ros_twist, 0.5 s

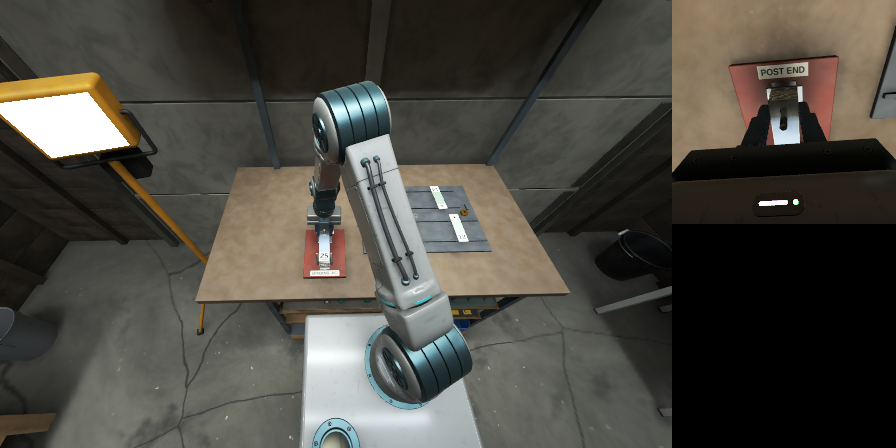R 489 177 68, -3 3 -100, 0 -100 -3, 35. Base. Camera -3 149 795, 59 -2 -81, -3 -100 0

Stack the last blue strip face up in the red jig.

twist: {linear: {x: -0.001, y: 0.001, z: -0.005}, angular: {x: -0.04, y: -0.03, z: 0.00}}
gripper: {position: 0.029}
cmd_vel: {linear: {x: 0.000, y: 0.000}, angular: {z: 0.000}}
